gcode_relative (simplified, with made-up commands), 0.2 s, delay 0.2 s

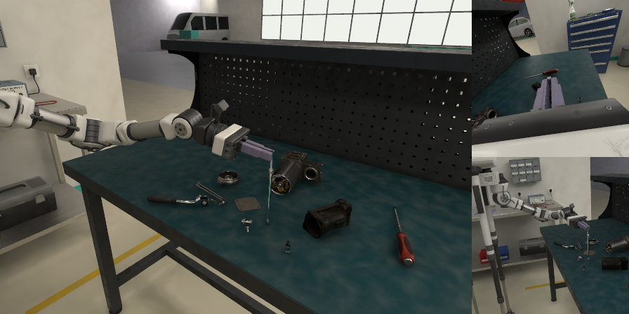R 690 -468 199, 25 -94 -21, -97 -26 1, 6. Camera 124 -827 478, 72 58 -40, 63 -78 1

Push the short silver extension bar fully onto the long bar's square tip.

G91 G1 X0.3 Y-0.5 Z-4.2 A0.5 B-0.2 C0.0 S0.3
